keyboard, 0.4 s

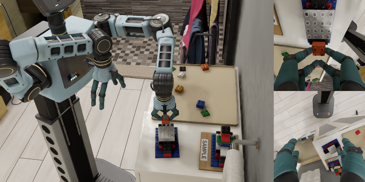R -166 777 918, 0 100 0, 55 0 83, 112, tips 19 -66 131, 19 66 131, -19 66 131, -19 -66 131. L 35 963 985, 1 97 26, -100 1 3, 24, tips 19 18 129, 19 -22 130, -19 -6 129, -19 3 128. Base. Camera 1062, -5 64 76, 100 8 0

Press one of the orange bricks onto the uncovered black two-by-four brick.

L> d1 f13 l1 x15
